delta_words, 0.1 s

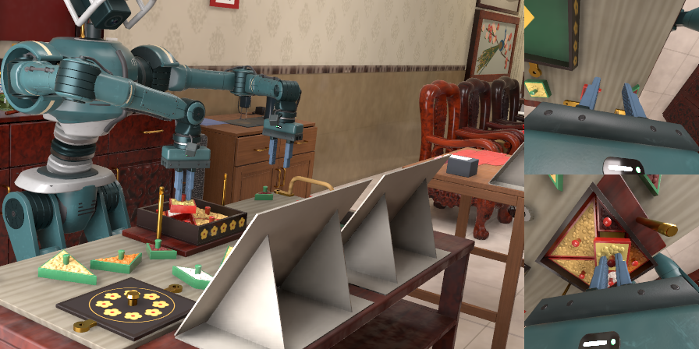R -154 443 1674, 0 100 0, -90 0 -44, 14. L 89 405 2007, 0 100 0, -82 0 57, 40. Base. Camera 1406, 2 22 98, 100 -9 0

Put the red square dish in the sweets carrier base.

R right 1 down 6 near 1 close 14 L tipaway 0 B500500500
